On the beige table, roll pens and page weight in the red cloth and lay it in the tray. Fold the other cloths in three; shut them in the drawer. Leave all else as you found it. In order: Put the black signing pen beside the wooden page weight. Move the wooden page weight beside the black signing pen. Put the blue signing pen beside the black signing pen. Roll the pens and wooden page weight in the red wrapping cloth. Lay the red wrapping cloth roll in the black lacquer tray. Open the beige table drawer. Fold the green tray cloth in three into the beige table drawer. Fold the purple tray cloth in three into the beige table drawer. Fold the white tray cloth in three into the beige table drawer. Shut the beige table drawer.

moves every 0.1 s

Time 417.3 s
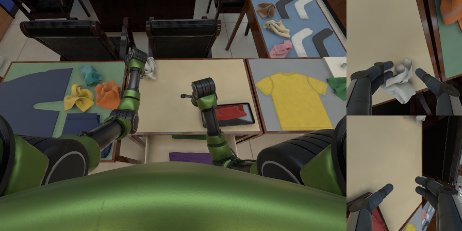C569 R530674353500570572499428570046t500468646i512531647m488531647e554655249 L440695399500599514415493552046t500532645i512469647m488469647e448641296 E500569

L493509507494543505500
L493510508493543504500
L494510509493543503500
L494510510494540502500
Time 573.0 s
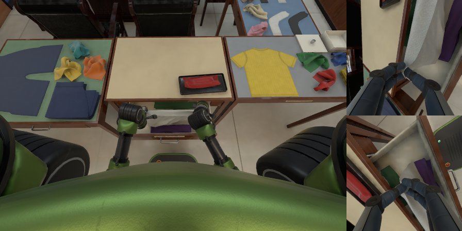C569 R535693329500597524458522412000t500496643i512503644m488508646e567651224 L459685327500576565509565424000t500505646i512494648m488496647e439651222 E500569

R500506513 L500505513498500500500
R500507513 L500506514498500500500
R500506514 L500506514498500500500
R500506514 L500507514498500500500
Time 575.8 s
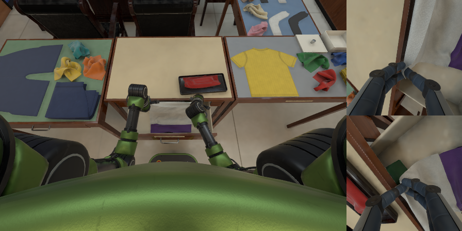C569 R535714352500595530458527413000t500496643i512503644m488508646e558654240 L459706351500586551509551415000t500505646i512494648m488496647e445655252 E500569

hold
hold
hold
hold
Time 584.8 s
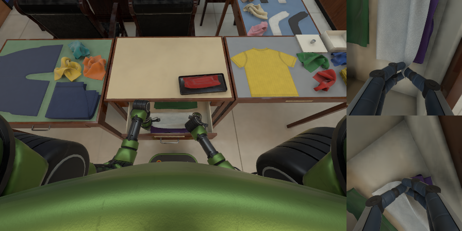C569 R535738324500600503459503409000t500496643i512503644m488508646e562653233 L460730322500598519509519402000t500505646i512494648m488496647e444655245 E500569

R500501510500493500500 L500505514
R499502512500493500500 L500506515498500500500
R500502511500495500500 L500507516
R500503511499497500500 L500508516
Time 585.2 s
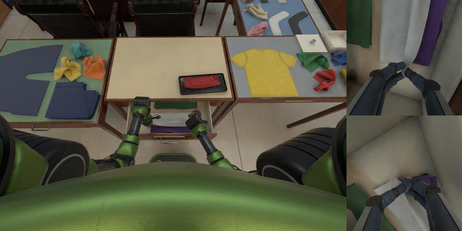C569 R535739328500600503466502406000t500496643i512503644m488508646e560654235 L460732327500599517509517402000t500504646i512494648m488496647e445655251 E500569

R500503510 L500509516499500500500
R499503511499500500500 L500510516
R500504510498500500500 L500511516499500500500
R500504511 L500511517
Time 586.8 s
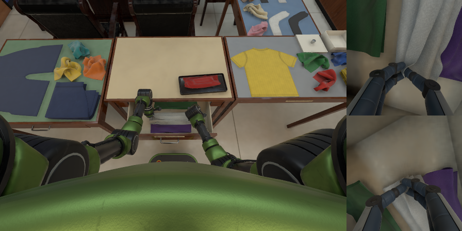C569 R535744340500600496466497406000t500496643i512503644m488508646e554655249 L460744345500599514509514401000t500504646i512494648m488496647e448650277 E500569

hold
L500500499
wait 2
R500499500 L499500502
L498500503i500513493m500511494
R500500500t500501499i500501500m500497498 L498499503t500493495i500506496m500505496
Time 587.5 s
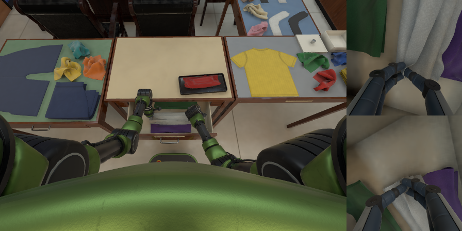C569 R535744340500600496466497406000t500496643i512503644m488508646e554655249 L459745346500599514509514401000t500504646i512494648m488496647e448650278 E500569

R500500500t500490502i500510502m500506500 L499499502t500507498i500494498m500492498
Rt500483503i500516502m500512501 Lt500517500i500486499m500485500
Rt500483503i500515502m500513501 Lt500518501i500485500m500484501
Rm500508501 Lt500512501
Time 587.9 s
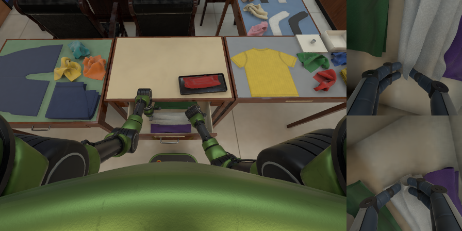C569 R535744340500600496466497406018t500482645i512517646m488517646e554655250 L459745346500599514509514401017t500518646i512483646m488484647e448649278 E500569

Li500495500m500495500
Lt500501500i500499500
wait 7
R501496500 L500497501501500500500
R502492501 L499494503502500500500
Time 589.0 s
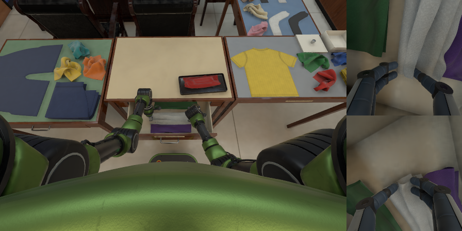C569 R535744340500600496466497406026t500478646i512521647m488520647e554655249 L459744346500599514509514401027t500523646i512479647m488479647e448649278 E500569

R503488501 L499491505
R503487502 L498489505503500500500
R503485502502500500500 L498487505504500500500
R504484503504500500500 L498486505505500500500
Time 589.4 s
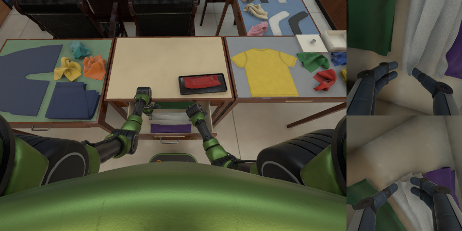C569 R536740341500600497466497406026t500478646i512521647m488520647e555655248 L459741348501599517509517402027t500523646i512479647m488479647e448650277 E500569

R504482503505500500500 L498485505506500500500
R504482503505500500500 L499484505506500500500
R503487502504500500500 L499488503
hold
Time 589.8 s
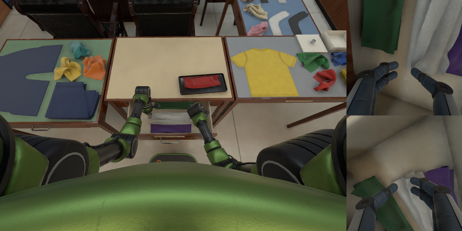C569 R537734342500600502466502406026t500478646i512521647m488520647e556655245 L458737350501597523509523403026t500523646i512480647m488479647e447651273 E500569

hold
Li500497500
hold
Li500495501
R498500497t500503499i500498499m500498499 L501498499501500500500t500497499i500501500m500502499
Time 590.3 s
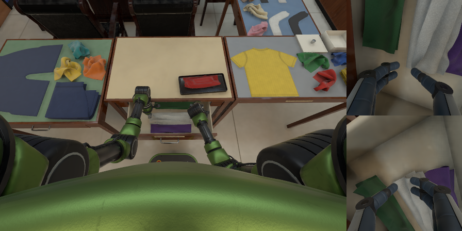C569 R537734342500600503466503406026t500478646i512521647m488520647e556655245 L458737350500597523509523403025t500523646i512482646m488479647e447651272 E500569

R496500495502500500500t500507498i500495499m500495499 L503498495502500501500t500493498i500504499m500505499
R493501494t500503499i500498499m500498499 L505498491503500501500t500489496i500508497m500508497
R491501492503500500500t500506498i500495499m500495499 L506500487503501501500t500500501i500498501m500500501
R489501492504500500500t500502501i500497501m500497501 L508501485t500499502i500501501m500502501
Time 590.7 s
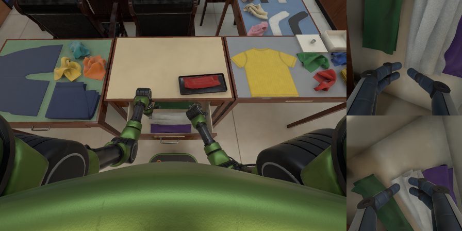C569 R535734341500600505466505406015t500484644i512516646m488516646e556655243 L459736347500596526508526404015t500516644i512485646m488483646e447652268 E500569

R488502491505500500500t500502501m500497501 L511501485502502501500t500500502m500502501
R486502491505500500500t500499502i500500501m500500501 L513500486503502501500t500501500i500499500m500499500
R485503490505500500500t500503499i500497499m500497499 L516500486503503501500t500496498i500503499m500503499
R485503490505500500500t500502500i500498500m500498500 L517501485503502500500t500498500i500501500m500502500
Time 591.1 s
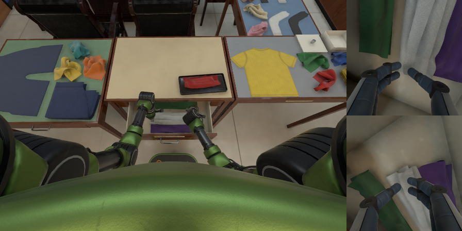C569 R530735338500599511466511407012t500485645i512514646m488514646e558654241 L464736343499596529505529404012t500515644i512486646m488485646e448653263 E500569

R485503490506500500500t500504499i500496499m500496499 L517501485503502500500t500496499i500502499m500503499
R485503490506500500500t500508497i500493498m500494498 L517501485503502500500t500493498i500505499m500505499
R484504490506500501500t500499500i500500501m500501500 L517500485503503501500t500489495i500509497m500508497
R484504490505500501500t500497501i500502501m500502501 L517500485503503501500t500491496
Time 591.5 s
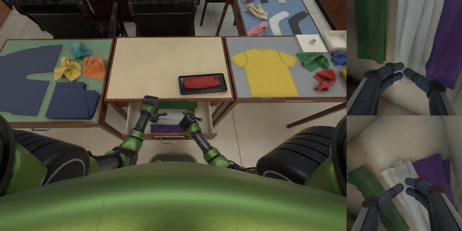C569 R525736335500598518466517407005t500489644i512511646m488511645e560654239 L470737338499595532503532405000t500506641i512493644m488491644e448654258 E500569

R484504490505500501500 L517500485503503501500t500507503i500496502m500497502
R487502492505500500500t500498501 L515501488503502500500
R492501495 L509501492
hold
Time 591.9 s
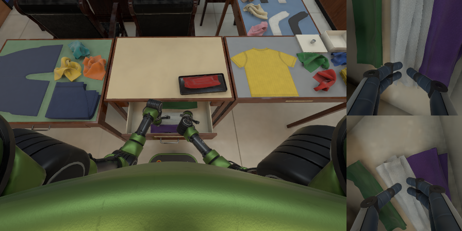C569 R521737333500597523466521408010t500486645i512513647m488513646e561654239 L474737335499594535501535406009t500514645i512488646m488488647e447654254 E500569

hold
R500500499
L500499499
hold
hold
R499500499
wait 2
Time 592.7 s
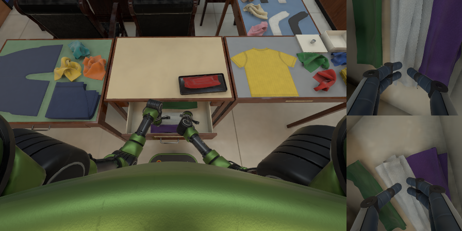C569 R521738333500597523466521408010t500486645i512513647m488513646e561654239 L474737335500594535501535406010t500514645i512487647m488487647e447654254 E500569

R500500499
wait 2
R500503503 L500503502
R501507506501500500500 L499508505501500500500
R501510510 L498511507
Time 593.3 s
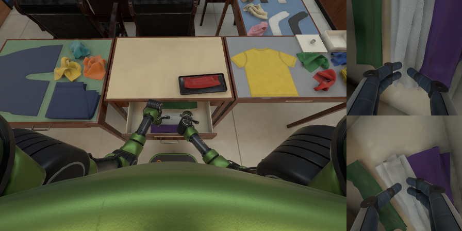C569 R521739334500597523466522408010t500486645i512513647m488513646e560654240 L474739336500594535501535406010t500514645i512487647m488487647e447654255 E500569

R501511511502500500500 L498512508
R501510511502500500500 L499511508501500500500
R501509511503500500500 L499510508
R501507511 L499508508502500500500
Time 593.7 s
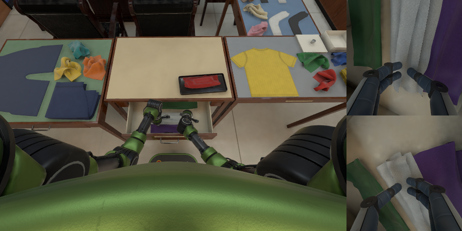C569 R522743338500597525466524409010t500486645i512513647m488513646e558655243 L473743339500593536501536407010t500514645i512487647m488487647e448654258 E500569

R501506511503500500500 L499506508
R500504511503500500500 L499504509502500500500
R500502511504500500500 L500503509502500500500
R500502511504500500500 L500502510503500500500
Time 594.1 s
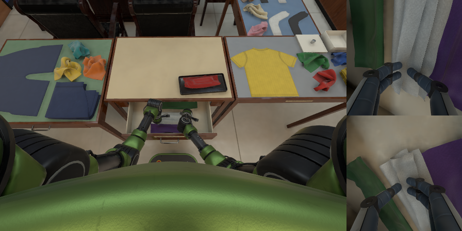C569 R522744342500596528466527410010t500486645i512513647m488513646e556655245 L473744342500592538501538408010t500514645i512487647m488487647e449654260 E500569

R500501511505500500500 L500501510503500500500
R500500511505500500500 L500500510504500500500
R500499511505500500500 L500499511504500500500
R500500511505500500500 L500499511504500500500
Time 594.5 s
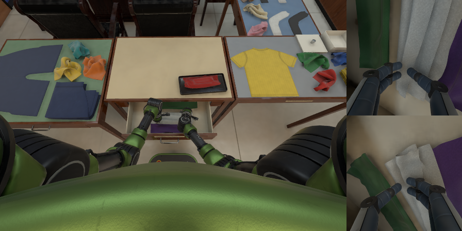C569 R522744346500594533466532411010t500486645i512513647m488513646e555655247 L473744346500591542501542409010t500514645i512487647m488487647e449653262 E500569

R500500510505500500500 L500500511504500500500
R500500507
hold
L500499501
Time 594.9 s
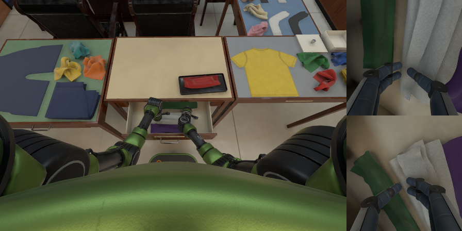C569 R522745348500593537466535413010t500486645i512513647m488513646e554655249 L473745348500590544501544410010t500514645i512487647m488487647e450653263 E500569

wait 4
R500499500
hold
hold
R500491498
R500484496498500500500
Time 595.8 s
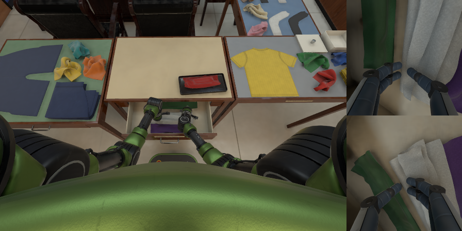C569 R522744349500593537466535413010t500486645i512513647m488513646e554655249 L473744348500590544501544410010t500514645i512487647m488487647e450653263 E500569

R500485491496500500500
R500491488495499500500
R501498486494499500500
R501502487495500500500
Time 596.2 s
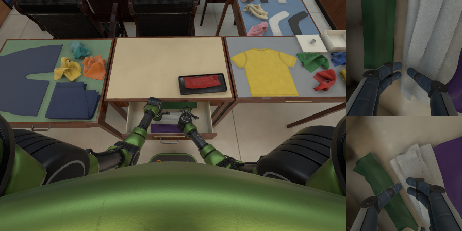C569 R522740346500595532467530411010t500486645i512513647m488513646e556655246 L473744348500590544501544410010t500514645i512487647m488487647e450653263 E500569

R501506489496500500500 L500500499
R501508491 L500501499
R501509494 L500502499
R500509497 L500502500
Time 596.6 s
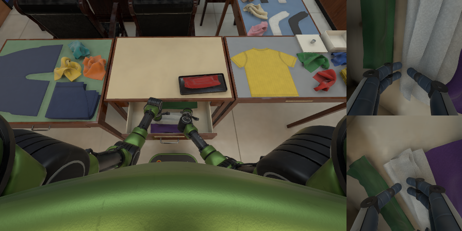C569 R522743342500596529466527410010t500486645i512513647m488513646e557655245 L473745348500590544501544410010t500514645i512487647m488487647e450653263 E500569

R500507501501500500500 L500501502501500500500
R500505504502500500500 L500500504
R500503506503500500500 L500500506502500500500
R500501508503500500500 L500500507502500500500
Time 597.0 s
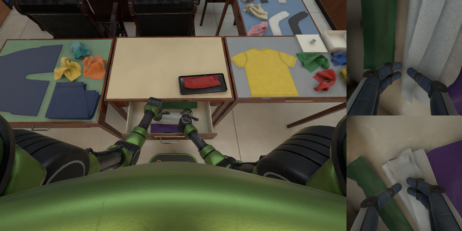C569 R522745343500595530467529410010t500486645i512513647m488513646e556655246 L473745350500589545501545411010t500514645i512487647m488487647e450653264 E500569

R500500509503500500500 L500500507502500500500
R500500508503500500500 L500499507502500500500
R500500506 L500499505
hold
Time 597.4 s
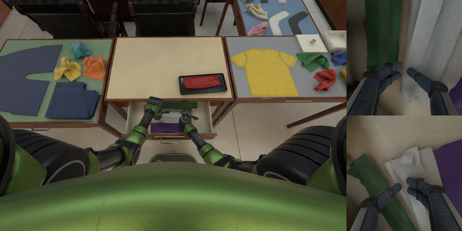C569 R522745346500594533467531411010t500486645i512513647m488513646e555655248 L473745352500588547501547412010t500514645i512487647m488487647e450653266 E500569

hold
hold
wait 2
L499496499
L498492498
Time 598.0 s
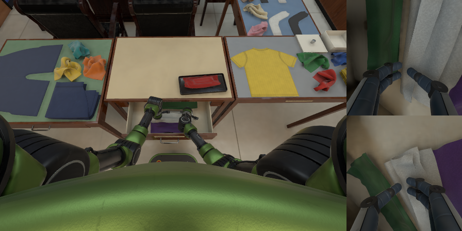C569 R522745347500594534467532411010t500486645i512513647m488513646e555655248 L473745352500588547501547412010t500514645i512487647m488487647e450653266 E500569

L497489497
L496489495
L493490493
L491492491
